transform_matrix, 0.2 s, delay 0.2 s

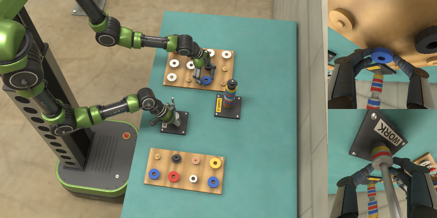R 502 -14 60, 23 43 -87, -70 70 16, 33, tips 0 -26 144, 12 29 147, -12 20 145. L 622 222 21, 28 -41 -87, 71 70 -10, 44, tips 0 31 146, 12 -30 147, -12 -30 147. Base. Camera 672 -815 1604, -13 47 -87, 99 16 -6
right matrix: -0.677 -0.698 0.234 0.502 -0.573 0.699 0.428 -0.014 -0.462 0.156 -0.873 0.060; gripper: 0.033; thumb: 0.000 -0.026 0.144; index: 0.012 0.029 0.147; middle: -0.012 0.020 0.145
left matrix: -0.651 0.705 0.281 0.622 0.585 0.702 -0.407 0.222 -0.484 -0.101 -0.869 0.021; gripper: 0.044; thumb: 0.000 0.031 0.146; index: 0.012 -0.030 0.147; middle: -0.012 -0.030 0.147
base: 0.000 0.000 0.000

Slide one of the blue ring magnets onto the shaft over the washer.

right matrix: -0.678 -0.697 0.233 0.487 -0.572 0.699 0.428 -0.044 -0.462 0.157 -0.873 0.066; gripper: 0.047; thumb: 0.000 -0.036 0.145; index: 0.012 0.038 0.147; middle: -0.012 0.032 0.146
left matrix: -0.652 0.705 0.280 0.622 0.584 0.702 -0.408 0.222 -0.484 -0.102 -0.869 0.021; gripper: 0.023; thumb: 0.000 0.010 0.139; index: 0.012 -0.014 0.142; middle: -0.012 -0.014 0.142
